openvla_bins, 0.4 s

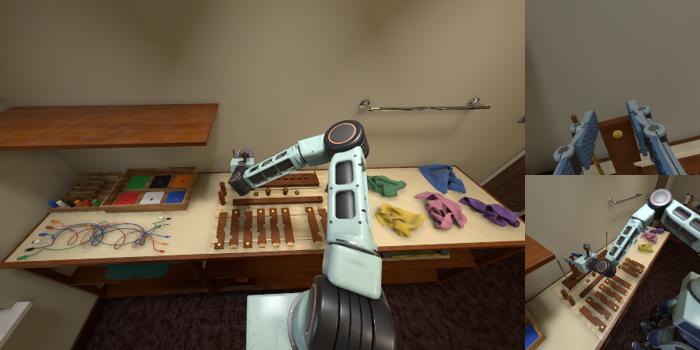R -88 -105 859, -4 -48 87, 100 -3 3, 40. Base. Camera 814, 0 -71 -70

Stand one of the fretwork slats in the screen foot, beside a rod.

116 117 148 136 128 129 58 128 128 128
